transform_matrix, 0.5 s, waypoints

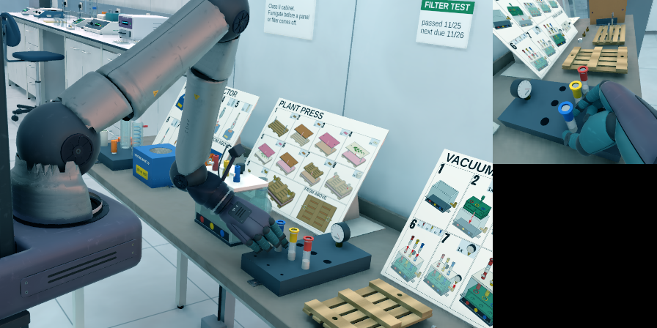R 529 -66 840, 69 -17 -71, -24 -97 0, 14, tips 15 27 124, 15 67 126, 6 43 74, -10 40 66, -21 40 59. Base. Camera -375 -707 1340, 74 61 -29, 65 -76 7
matrix: 0.686 -0.238 0.687 0.529 -0.169 -0.971 -0.167 -0.066 0.707 -0.002 -0.707 0.840; gripper: 0.014; thumb: 0.015 0.027 0.124; index: 0.015 0.067 0.126; middle: 0.006 0.043 0.074; ring: -0.010 0.040 0.066; little: -0.021 0.040 0.059
base: 0.000 0.000 0.000

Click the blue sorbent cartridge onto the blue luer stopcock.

matrix: 0.686 -0.238 0.688 0.529 -0.169 -0.971 -0.167 -0.066 0.708 -0.002 -0.707 0.840; gripper: 0.000; thumb: 0.015 0.035 0.125; index: 0.017 0.054 0.126; middle: 0.006 0.043 0.073; ring: -0.010 0.040 0.065; little: -0.022 0.040 0.059
